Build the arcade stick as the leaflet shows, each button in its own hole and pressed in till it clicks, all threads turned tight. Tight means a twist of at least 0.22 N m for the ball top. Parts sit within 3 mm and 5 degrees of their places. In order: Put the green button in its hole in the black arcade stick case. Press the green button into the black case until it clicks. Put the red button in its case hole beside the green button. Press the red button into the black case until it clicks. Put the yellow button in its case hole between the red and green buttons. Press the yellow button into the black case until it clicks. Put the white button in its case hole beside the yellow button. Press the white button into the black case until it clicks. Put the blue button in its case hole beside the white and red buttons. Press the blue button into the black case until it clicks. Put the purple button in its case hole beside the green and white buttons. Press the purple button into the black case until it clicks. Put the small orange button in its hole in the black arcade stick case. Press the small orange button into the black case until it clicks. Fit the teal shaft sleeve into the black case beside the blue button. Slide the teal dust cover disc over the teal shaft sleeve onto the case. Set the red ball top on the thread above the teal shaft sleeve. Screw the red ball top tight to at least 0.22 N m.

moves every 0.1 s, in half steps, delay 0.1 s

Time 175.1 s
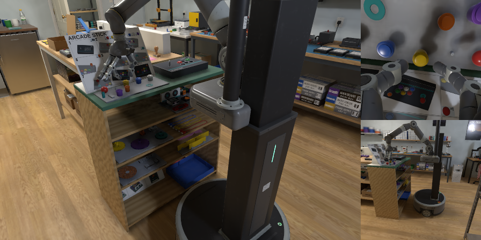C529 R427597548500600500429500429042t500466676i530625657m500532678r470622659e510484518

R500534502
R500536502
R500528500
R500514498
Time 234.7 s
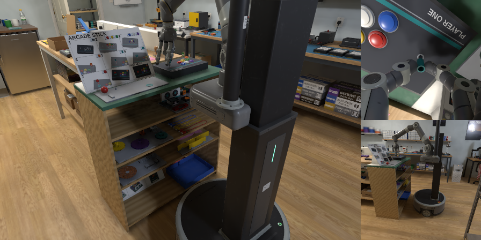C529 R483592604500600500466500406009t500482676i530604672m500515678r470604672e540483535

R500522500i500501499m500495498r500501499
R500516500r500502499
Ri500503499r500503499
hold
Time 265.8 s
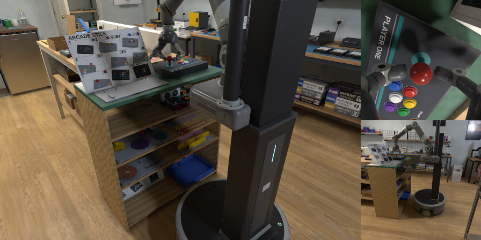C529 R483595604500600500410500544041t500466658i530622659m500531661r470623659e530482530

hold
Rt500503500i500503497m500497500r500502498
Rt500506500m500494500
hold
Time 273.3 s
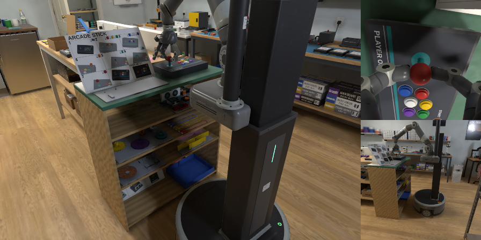C529 R483595605500600500438500578027t500473657i530611668m500523659r470611668e528482529

R500498500500600500500t500506498i500492505m500490496r500492505
R500498500500600500500t500505498i500492505m500491496r500492505
R500500500500600500500i500494503m500492497r500492504
R500500500502600498500t500504498m500493497
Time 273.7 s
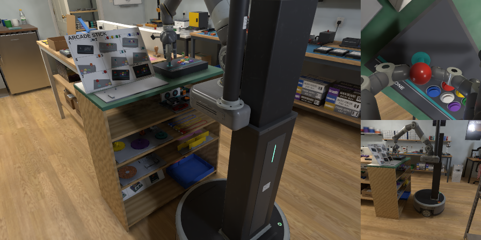C529 R483595605500600499511501599028t500472657i530601674m500524660r470601673e523482526

R500498500502598498500
R500498500500600500500t500504499i500498501m500494497r500498501
R500500500500600500500i500498501m500493497e483502491
R500500500500598500500
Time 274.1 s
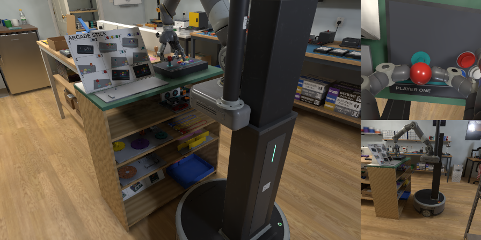C529 R483595605500600500577500563029t500472657i530597675m500524660r470596676e518483523

R500498500500600500500
R498500500500600500500t500505498i500499500
R498500500500600498500m500492496
R500498500500598498500i500499500
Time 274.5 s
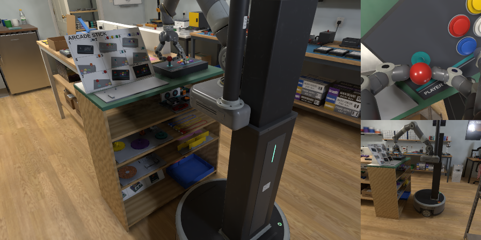C529 R483595604499600500600500491029t500472658i530596676m500524660r470595676e513484521

R500498500502598500500
R500498500502600500500
R500498502500600498500
R500498502500574498500
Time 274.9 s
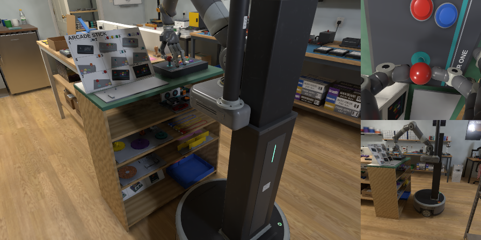C529 R483595604499600500566501425029t500472658i530594676m500524660r470595676e507486517

R500498500500530500500
R500498500m500490496
R500498500500500500500
hold
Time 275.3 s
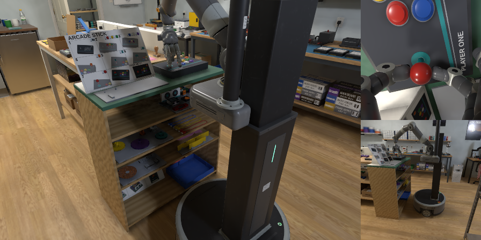C529 R483595604500600500537500407029t500473658i530594676m500525660r470595676e503488516

Rm500491496
R500498502500498500500t500502499m500496498
Rt500499500m500500501
R500498500500490500500t500498500m500501500
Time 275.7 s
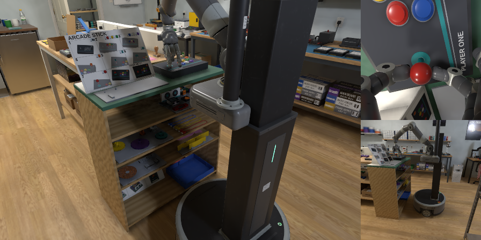C529 R483595604500600500537500407029t500473658i530594676m500525660r470595676e503488516

R500500500500476500500t500497500m500502500
R500500500500448500500t500496500m500503499
R500500500500416500500t500495500i500510495m500505499r500510495
R502500500498398500500i500517491r500517491
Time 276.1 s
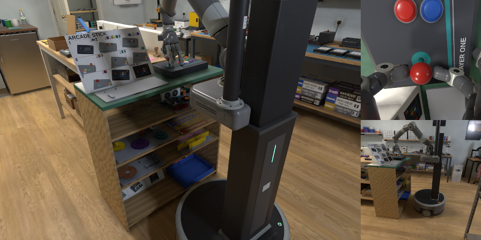C529 R483595605500600500556500417034t500470658i530594676m500528661r470595676e505487516

R502500500498394500500t500498500i500520488r500517490
R500500500500392500500i500516489m500501500r500515490
R500500498500392500500i500514489r500512491
R500500500500394500500i500510492r500511491
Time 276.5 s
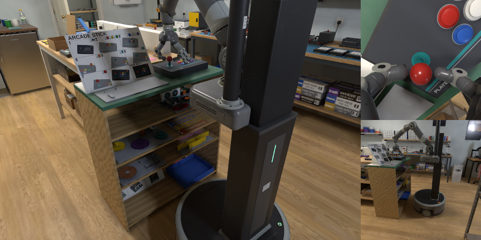C529 R483595605500600500599500484041t500467657i530614665m500532660r470613667e512484520

R500500500500394502500
R500500500498394502500i500503497r500505496
R500498500498394500500i500502499
R500500500500394500500
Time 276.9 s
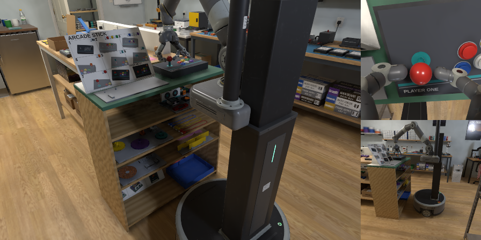C529 R483595604500600500578500562042t500467657i530623658m500532660r470623658e518483523

R500500500500394500500
R502500500500394500500
R500500500500394500500
R500500498498396500500
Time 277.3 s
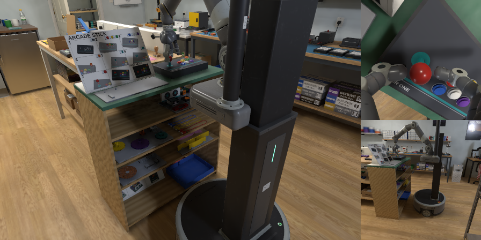C529 R483595605500600500507500600042t500467657i530624657m500532660r470625657e523482526

R500500500498396500500
R502500500500398500500
R502500500500400500500
R500498500500418500500
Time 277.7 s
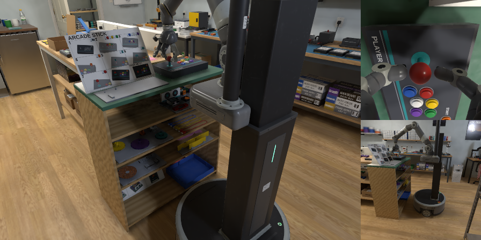C529 R483595605500600500433500574042t500467657i530624658m500532660r470625657e528482529

R500500500500460500500
hold
hold
hold
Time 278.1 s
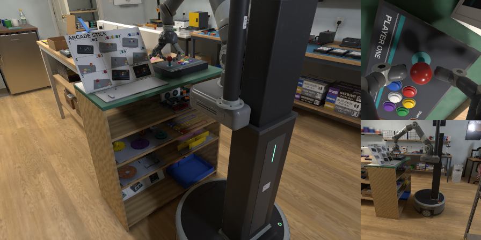C529 R483595604500600501410500544042t500467657i530624658m500532660r470625657e531482530

R500500500498500500500t500506500m500495500
hold
hold
Rt500503500m500495500
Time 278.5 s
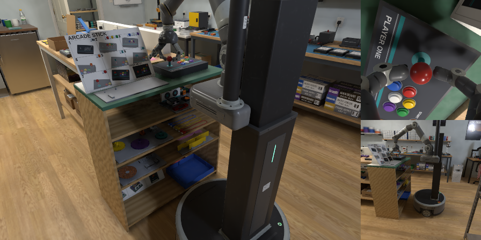C529 R483595604500600500410500544035t500470657i530624658m500528660r470625657e531482530

Rt500500499m500496498
Rt500507496i500497502m500485493r500496503
Rt500514493i500493506m500476487r500493506
Rt500515493i500491508m500475487r500493506
R500498500502520500500t500515494i500492506m500477488r500492506
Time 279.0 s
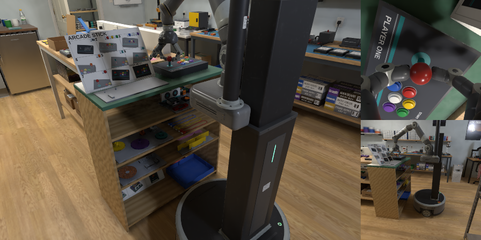C529 R483595605500600500410501544029t500472657i530619662m500524659r470621660e530482530

R500498500502560500500t500513495i500494505m500479490r500492506
R500498500500590500500t500512496i500494504m500481492r500492506
R500498500500600500500t500510496i500495503m500482492r500492505
R500498500502600500500t500509496i500497502m500484493r500492505
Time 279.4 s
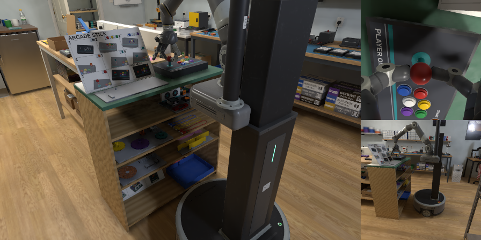C529 R483595604501600500435501576028t500473657i530611668m500524659r470612667e528482529

R500498500502600500500t500508497m500486494r500492505
R500498500500600500500t500507497m500487494r500492505
R500498500500600500500m500488495
R500500500502598500500t500506498r500497502
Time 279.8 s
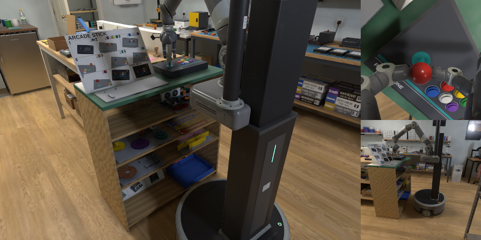C529 R483595604500600500507500600029t500473657i530605672m500525660r470603673e523482526

R500498500502598500500m500489496r500499500
R500498500500600500500
R500500500500600500500t500506498m500490495e483504491
R500500500500600500500r500498501
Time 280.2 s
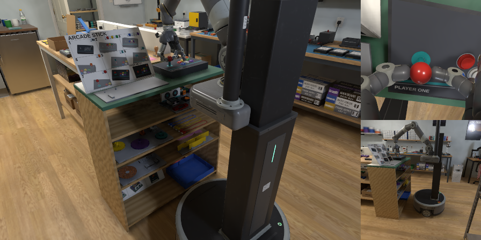C529 R483595604500600500574500567029t500472657i530606672m500525660r470599675e518483523

R500500500500600500500r500497501
R500500502500600498500m500490496
R500498500500600498500
R500498500502600500500r500498501
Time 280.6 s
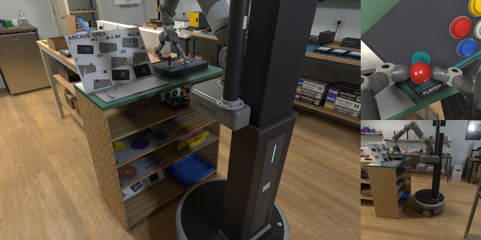C529 R483595604500600499600500495029t500472657i530606672m500525660r470597676e513484521

R500500500502598500500
R500500500500598498500
R500500502498600498500
R500498502500580500500
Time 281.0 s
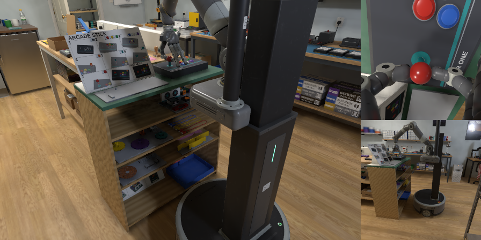C529 R483595604500600500569500427029t500472658i530606672m500525660r470595676e507486517

R500498500500540500500
R500498500500510500500
hold
hold
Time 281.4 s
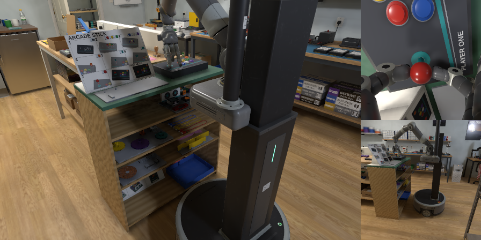C529 R483595604500600500537500407029t500473658i530606672m500525660r470595676e503488516

Rt500503499i500501499m500494498
R500500500500496500500t500501500i500501500m500499500
R500500500500484500500t500499500m500501500
R500500500500466500500t500497500i500502499m500502500
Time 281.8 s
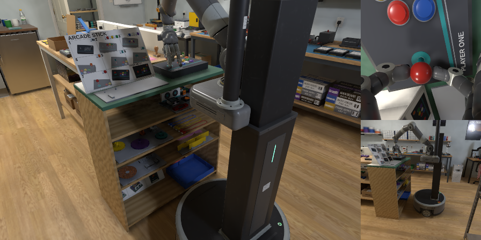C529 R483595604500600500540500408031t500472658i530604673m500526661r470595676e503487516

R500500500500434500500t500496500m500503500
R500500500500406500500t500495500i500505497m500505500r500507497
R502500500500396500500i500511492m500504499r500517491
R500500500500394500500t500498500i500513490m500502499r500519489
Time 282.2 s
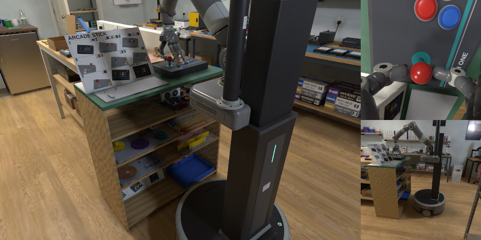C529 R483595605500600500583500444038t500468658i530608670m500530661r470598675e508486518

R500500500500394500500r500516490
R500500500498392500500i500509493r500512491
R500498500498394500500i500509492r500510492
R500500500500394502500i500509492
